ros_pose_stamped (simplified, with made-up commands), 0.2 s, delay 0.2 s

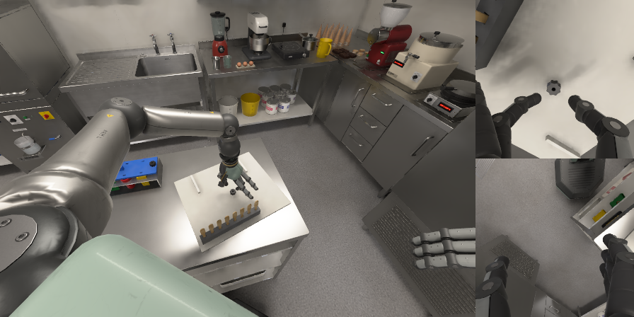R 378 -305 367, 0 0 -100, 0 100 0, 126, tips 0 -75 145, 23 74 147, 0 74 147, -23 74 147. L 538 258 73, -1 -2 -100, 1 100 -2, 37, tips 0 29 145, 23 -100 131, 0 -27 147, -23 -103 129. Base. Head 25 47. Camera 127 34 752, 61 29 -74, 43 -90 0
right_pose: {position: {x: 0.3779, y: -0.3050, z: 0.3666}, orientation: {x: 0.000, y: -1.000, z: 0.000, w: 0.001}}
right_gripper: {position: 0.1261}
right_thumb: {thumb_x: 0.0000, thumb_y: -0.0753, thumb_z: 0.1451}
right_index: {index_x: 0.0230, index_y: 0.0736, index_z: 0.1467}
right_middle: {middle_x: 0.0000, middle_y: 0.0736, middle_z: 0.1467}
right_ring: {ring_x: -0.0230, ring_y: 0.0736, ring_z: 0.1467}
left_pose: {position: {x: 0.5383, y: 0.2583, z: 0.0726}, orientation: {x: -0.006, y: -1.000, z: 0.010, w: 0.004}}
left_gripper: {position: 0.0374}
left_thumb: {thumb_x: 0.0000, thumb_y: 0.0285, thumb_z: 0.1451}
left_index: {index_x: 0.0230, index_y: -0.1003, index_z: 0.1312}
left_middle: {middle_x: 0.0000, middle_y: -0.0266, middle_z: 0.1467}
left_ring: {ring_x: -0.0230, ring_y: -0.1027, ring_z: 0.1289}
base: {forward: 0.0000, left: 0.0000, turn_left: 0.000}
head: {pan: 0.443, tilt: 0.824}

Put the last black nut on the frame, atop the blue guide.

right_pose: {position: {x: 0.3780, y: -0.3051, z: 0.3666}, orientation: {x: 0.000, y: -1.000, z: 0.000, w: 0.000}}
left_pose: {position: {x: 0.5405, y: 0.2560, z: 0.0567}, orientation: {x: -0.006, y: -1.000, z: 0.014, w: 0.003}}
left_gripper: {position: 0.0343}
left_thumb: {thumb_x: 0.0000, thumb_y: 0.0265, thumb_z: 0.1451}
left_index: {index_x: 0.0230, index_y: -0.1023, index_z: 0.1292}
left_middle: {middle_x: 0.0000, middle_y: -0.0246, middle_z: 0.1468}
left_ring: {ring_x: -0.0230, ring_y: -0.1031, ring_z: 0.1285}
head: {pan: 0.441, tilt: 0.824}
